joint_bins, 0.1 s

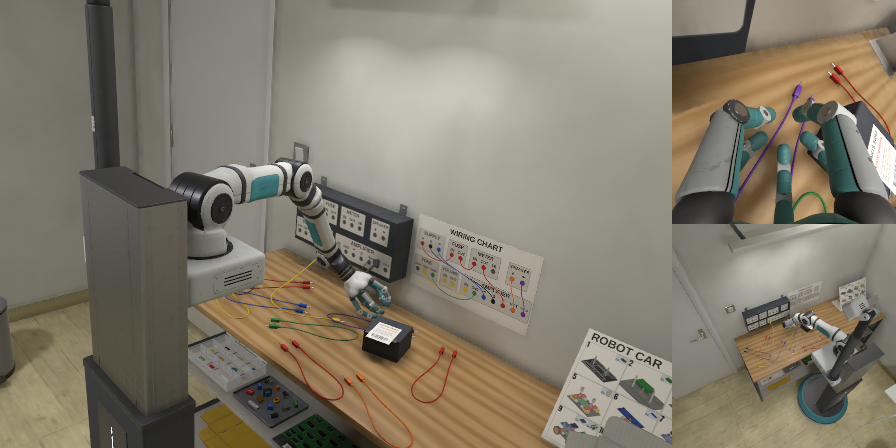R joints -16 86 60 105 -51 63, 751 2 817, 38 -67 -64, -92 -30 -24, 42, tips 0 -29 147, 28 -9 147, 17 24 147, -17 23 146, -28 -9 146. Torso joints 837. Base. Camera -549 -986 1688, 68 65 -34, 71 -70 9

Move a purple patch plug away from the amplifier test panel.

131 123 133 132 133 124 68 128 128 128 128 128 128 128 128 128 128 128 128 128 128 128 128 128 128 128
